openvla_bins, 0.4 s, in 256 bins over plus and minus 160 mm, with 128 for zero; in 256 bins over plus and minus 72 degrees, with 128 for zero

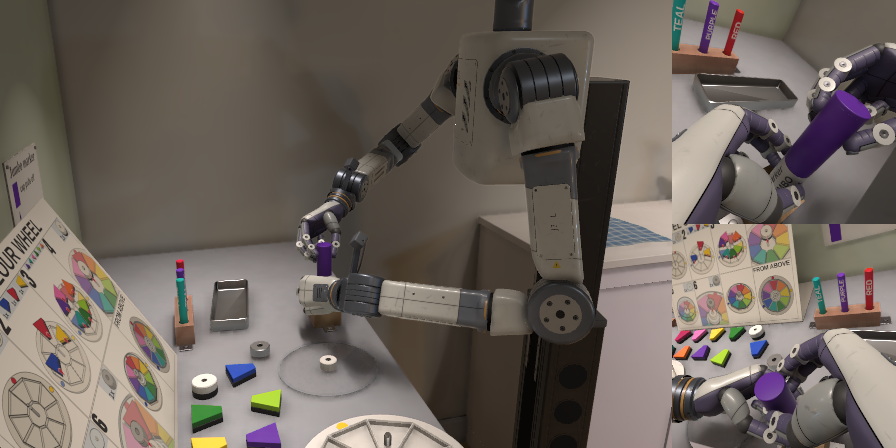R -26 61 1192, 20 79 -58, -97 8 -22, 24, tips 13 27 124, 23 66 126, 4 66 125, -10 40 61, -21 39 55. L -26 137 1204, 13 15 98, 99 4 -14, 23, tips 16 -28 124, 23 -66 125, 4 -66 125, -10 -40 61, -21 -40 55. Camera 568, 0 -95 -30

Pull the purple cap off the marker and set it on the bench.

128 113 123 128 128 128 23 128 128 128 128 128 127 128 128 128 128 128 127 127 129 126 128 128 128 128 128 128 23 128 127 128 128 128 128 128 128 128 128 127 126 127 128 126
